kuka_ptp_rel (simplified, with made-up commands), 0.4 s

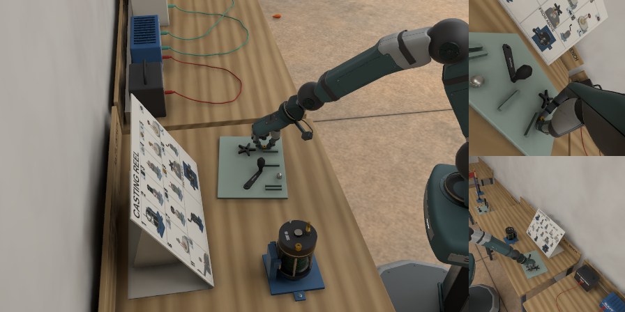R joints 7 21 112 8 -23, 617 -71 24, 5 -24 -97, 98 19 0, 2, tips 15 35 125, 15 60 126, 6 43 74. Torso joints 476. Base. Camera 457 1038 969, 17 -73 -66, -97 -22 0

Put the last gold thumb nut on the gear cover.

PTP_REL {A1 -0.07, A2 -1.47, A3 -0.43, A4 1.88, A5 0.05}
GRIP(0.0)
SET_thumb({thumb_x -0.5, thumb_y 5.4, thumb_z -2.0})
SET_index({index_x 0.2, index_y -4.6, index_z -1.9})
SET_middle({middle_x 0.1, middle_y 0.1, middle_z -3.0})
